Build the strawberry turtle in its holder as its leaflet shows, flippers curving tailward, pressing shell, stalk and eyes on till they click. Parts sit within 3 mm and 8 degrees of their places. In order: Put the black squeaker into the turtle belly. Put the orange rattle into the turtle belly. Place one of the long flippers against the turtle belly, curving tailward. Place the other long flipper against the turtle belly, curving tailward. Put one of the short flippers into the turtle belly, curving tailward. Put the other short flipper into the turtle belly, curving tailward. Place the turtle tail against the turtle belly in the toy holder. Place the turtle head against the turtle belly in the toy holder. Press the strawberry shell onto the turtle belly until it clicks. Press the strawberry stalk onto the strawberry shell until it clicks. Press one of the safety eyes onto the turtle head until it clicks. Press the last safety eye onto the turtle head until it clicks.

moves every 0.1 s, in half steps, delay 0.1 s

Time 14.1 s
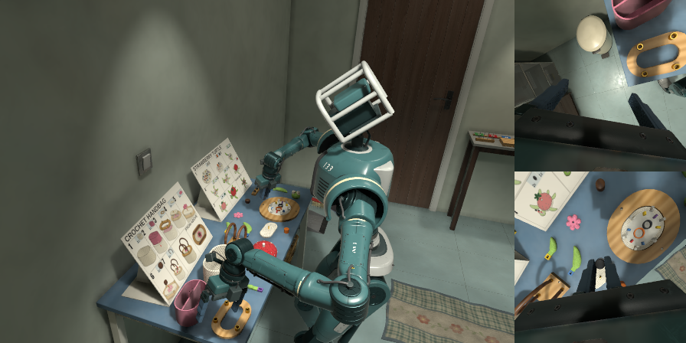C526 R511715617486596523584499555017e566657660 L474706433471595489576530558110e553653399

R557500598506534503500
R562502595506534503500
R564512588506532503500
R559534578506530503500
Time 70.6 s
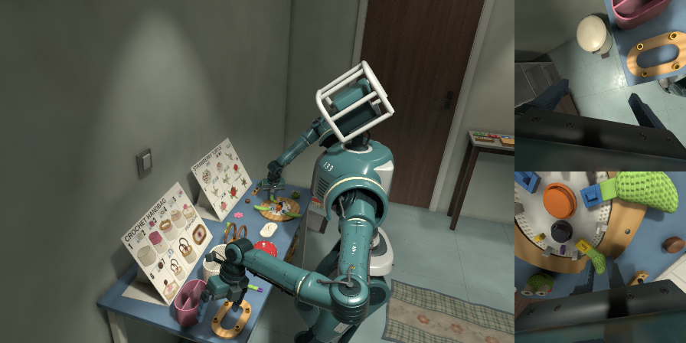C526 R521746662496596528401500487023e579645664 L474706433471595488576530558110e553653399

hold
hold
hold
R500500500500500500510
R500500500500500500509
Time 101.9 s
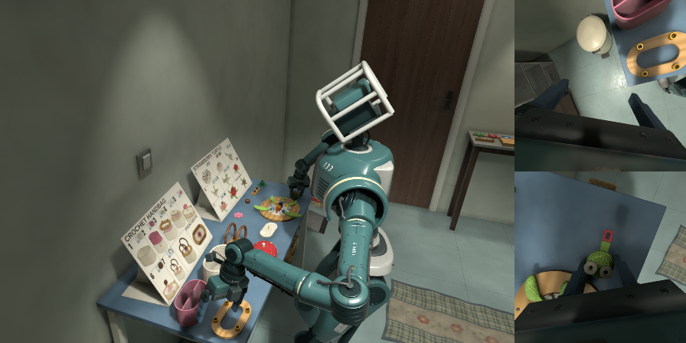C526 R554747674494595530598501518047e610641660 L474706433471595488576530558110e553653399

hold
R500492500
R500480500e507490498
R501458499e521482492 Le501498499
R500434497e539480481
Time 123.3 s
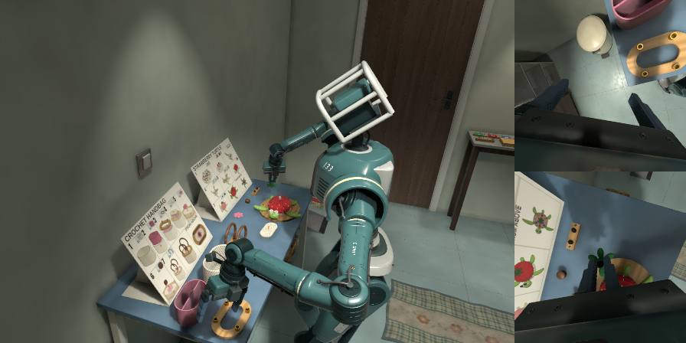C526 R521725671494594534598500518014e592641664 L474706433471595488576530558110e553653399

R531482409501536499500
R527486419501532499500
R524494432501526499500
R519508450501518499500
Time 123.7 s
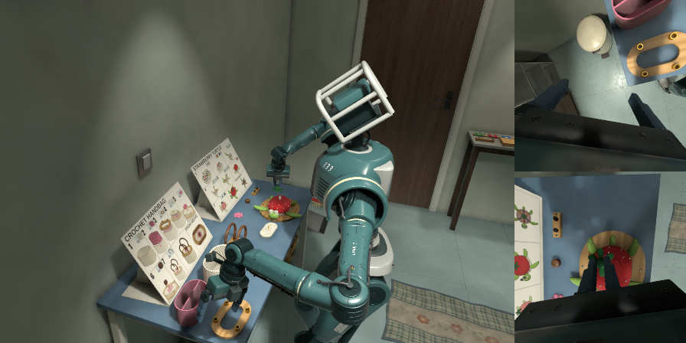C526 R528720651504593536599500489014e588641664 L474706433471595488576530558110e553653399

R511518470501512499500
R504520487
R500514497
hold
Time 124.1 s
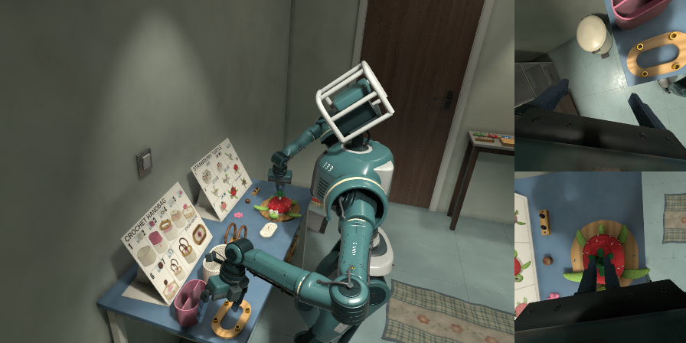C526 R531722643508593537598500479014e583642665 L474706433471595488576530558110e553653399

hold
hold
R500502500
R501506499
R503508500
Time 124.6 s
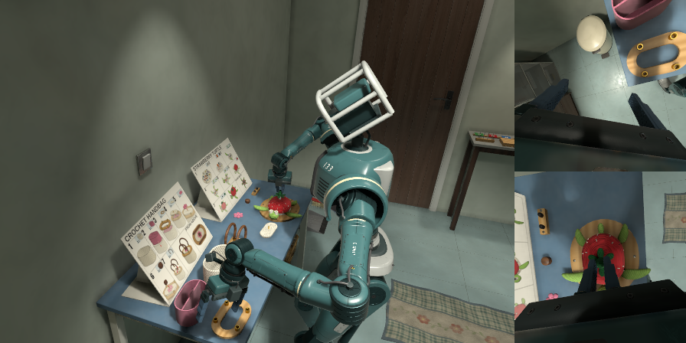C526 R531723643508593536598500479014e583642665 L474706433471595488576530558110e553653399

R500508500
R500508500
R500508500
R500510500
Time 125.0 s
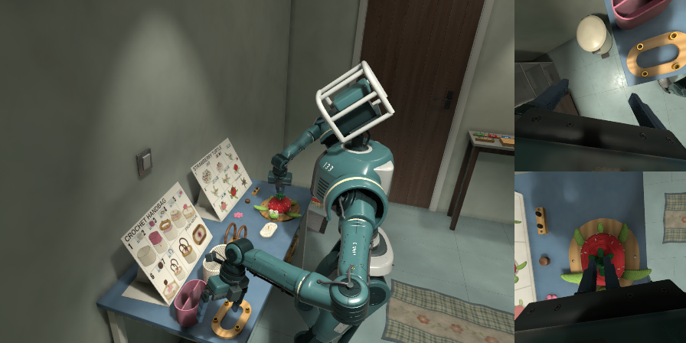C526 R531725643508593536598500479014e582643665 L474706433471595488576530558110e553653399

R500514500
R500512500
R500510500
R500510500
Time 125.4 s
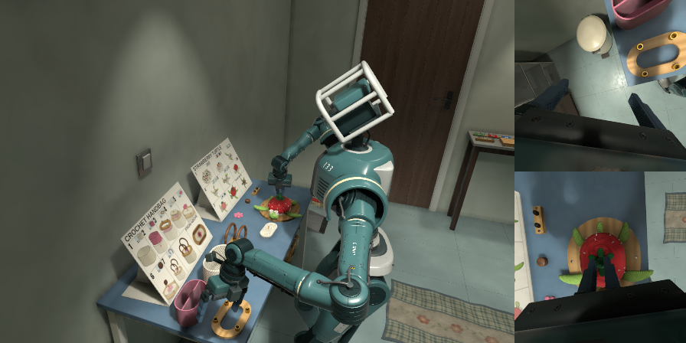C526 R531727643508593536598500479014e581643664 L474706433471595488576530558110e553653399

R500512500
R500516500
R500520500
R499502501500500500500
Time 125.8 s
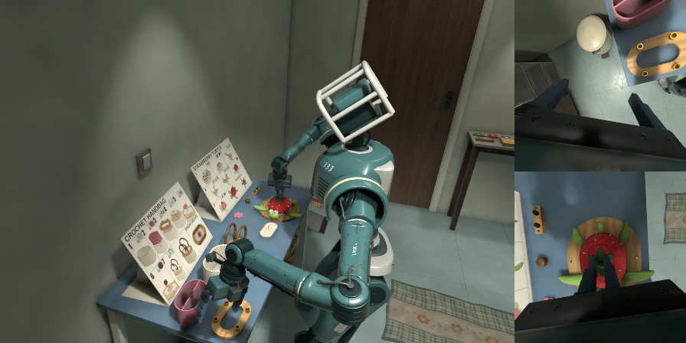C526 R531728643508592537598500479014e580643664 L474706433471595489576530558110e553653399

R500502500497500500500
R500502500
hold
hold
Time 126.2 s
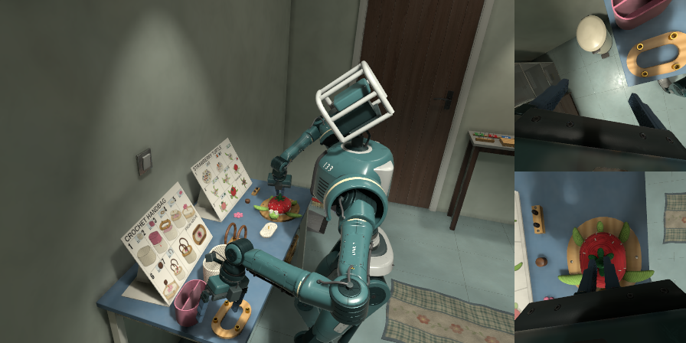C526 R531728643508593537598499479014e580644664 L474706433471595488576530558110e553653399

hold
R500500500
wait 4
R500500500500500500519
hold
hold
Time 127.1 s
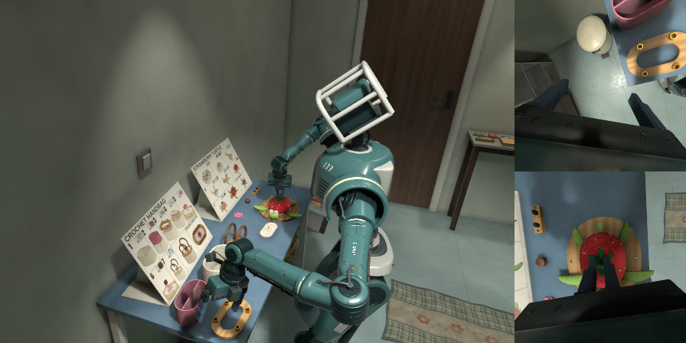C526 R531728643508593536598499479016e581643664 L474706433471595488576530558110e553653399

hold
hold
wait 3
R500494500
R501484499
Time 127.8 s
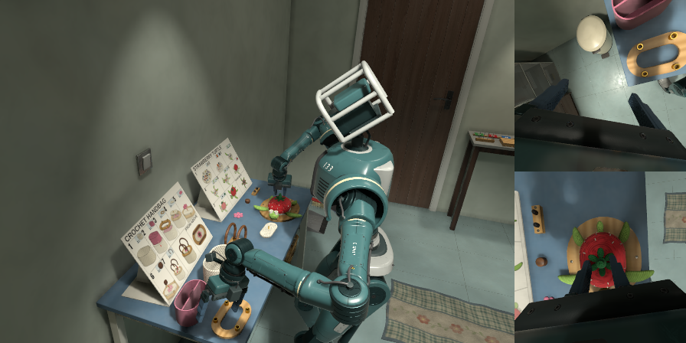C526 R531728643508593536598499479033e581643664 L474706433471595488576530558110e553653399

R499468504499502501500
R491452516499502504500
R476460538496502510500
R460490564494502519500
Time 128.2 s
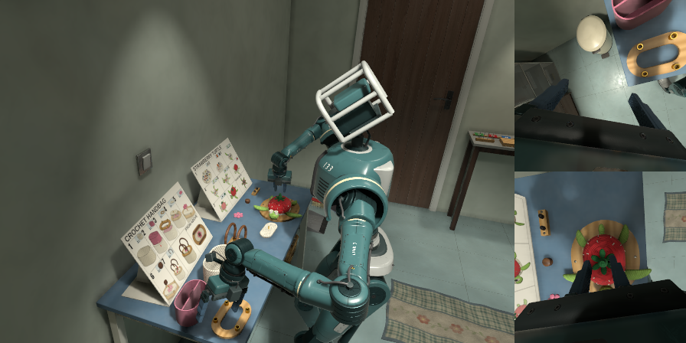C526 R530721645507593536598501479033e585642665 L474706433471595488576530558110e553653399

R450518582491502522500
R447530587490502520500
R449534586487504518500
R451536583484506512500
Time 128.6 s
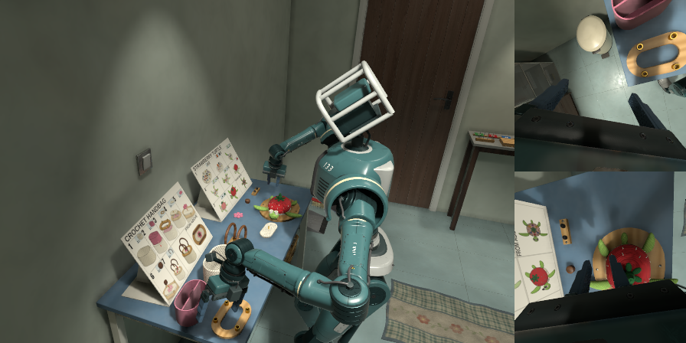C526 R520723660495595529596512476033e590641664 L474706433471595489576530558110e553653399

R453536581480506504500
R454536580479506497500
R460534574477506493500
R465532565478504491500
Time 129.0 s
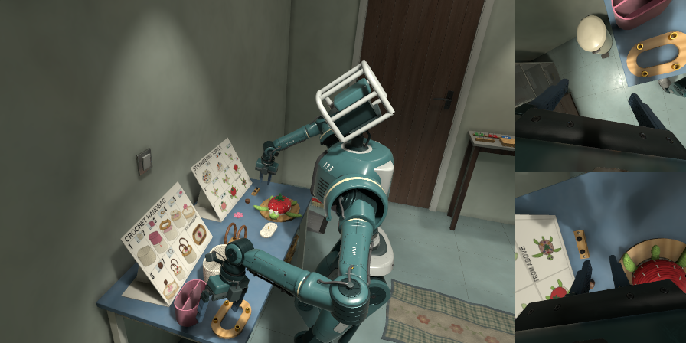C526 R510730678493599515595512470033e582643665 L474706433471595488576530558110e553653399

R470528554483504492500
R476524541487504494500
R486520528493502496500e448516488
R494518513496500499500
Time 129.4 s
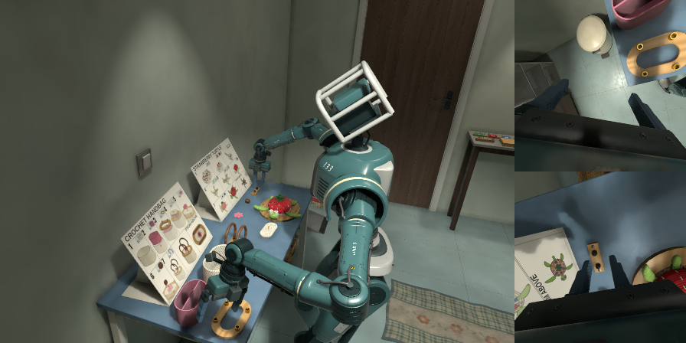C526 R503737689499600501594501466033e566648662 L474706433471595488576530558110e553653399

R497512506
hold
hold
hold
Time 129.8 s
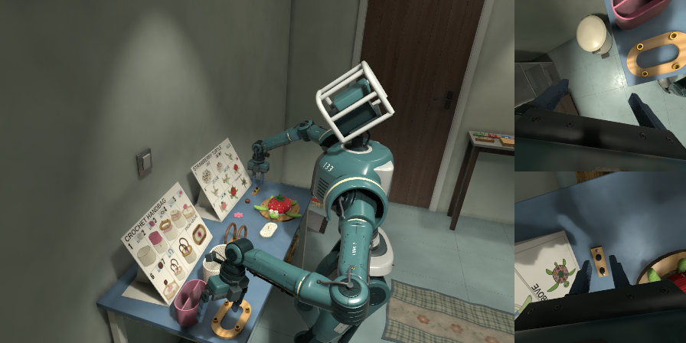C526 R502739691500600499594500466033e562649661 L474706433471595488576530558110e553653399

R499506499
R496512499503500500500
R494522497
R494528497
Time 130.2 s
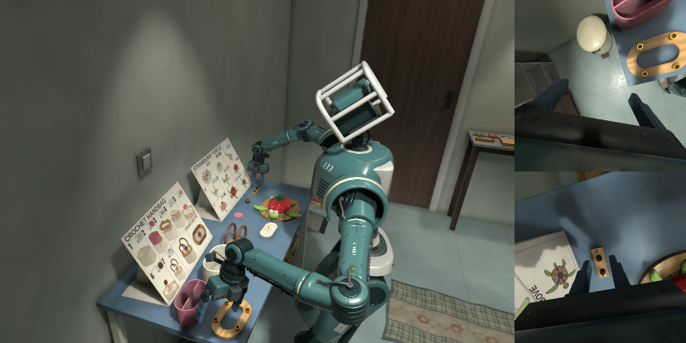C526 R502741691500600500594500466033e561650661 L474706433471595488576530558110e553653399

R496526499
R499524501
R500516500
R500510500
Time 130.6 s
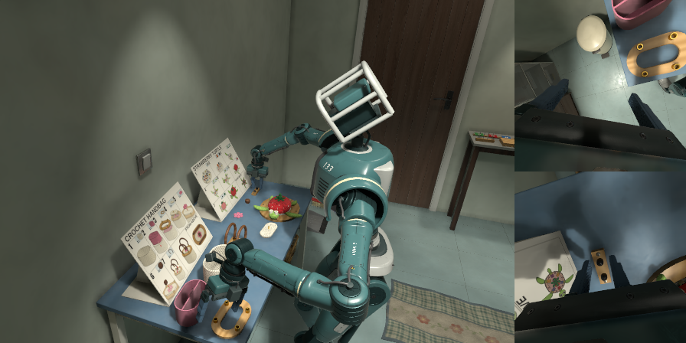C526 R501747690500600500594500466033e558653659 L474706433471595488576530558110e553653399

hold
R500502500
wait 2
R500500500501500499467
hold
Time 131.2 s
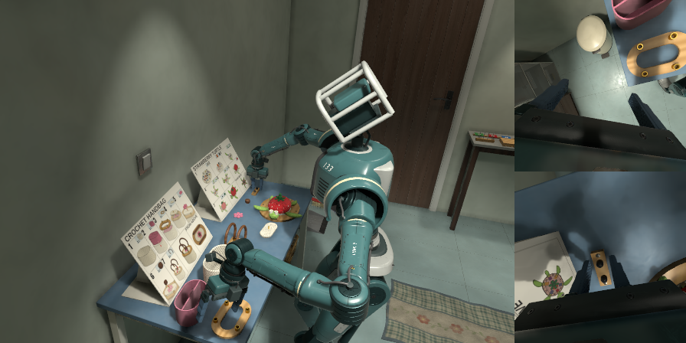C526 R501747690500600500594500466033e558653659 L474706433471595488576530558110e553653399

R499500499500500500500
hold
hold
hold
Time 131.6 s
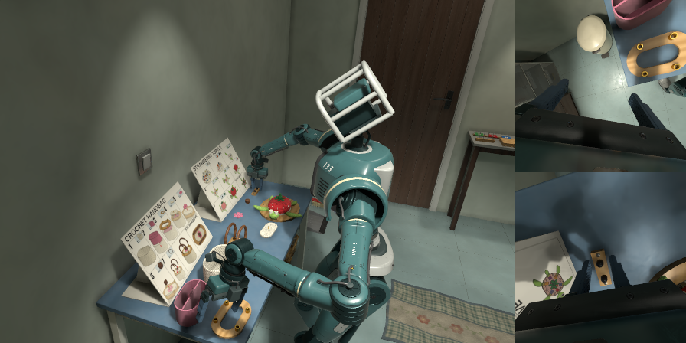C526 R501747690500600501594500466032e558653659 L474706433471595488576530558110e553653399

hold
hold
hold
hold
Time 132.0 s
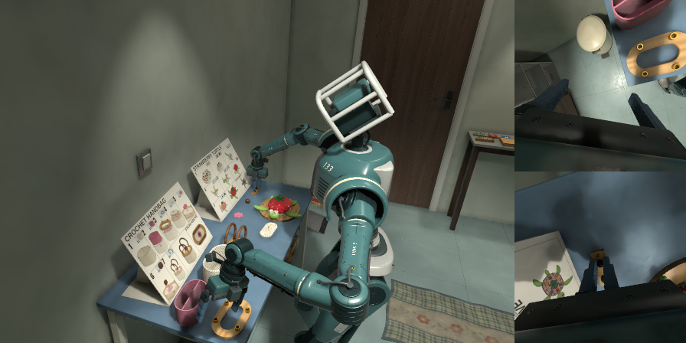C526 R501747690500600501594500466011e558653659 L474706433471595488576530558110e553653399

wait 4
R500498500
R500488500
R503474497
R505458483502500504500
R508450464505500507500
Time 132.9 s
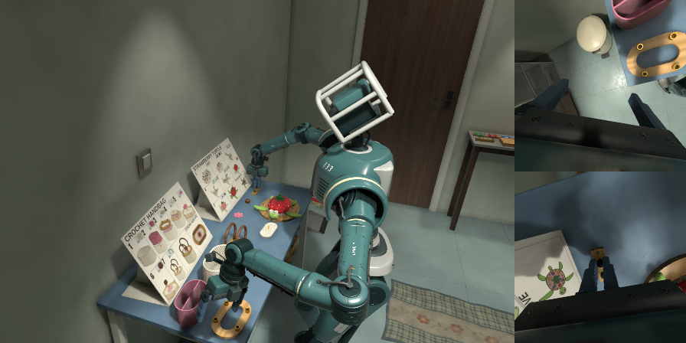C526 R501744690500600501594500466011e559652660 L474706433471595488576530558110e553653399

R511456437508500510500
R516470414510500512500
R520478401510500512500
R522482398509500511500
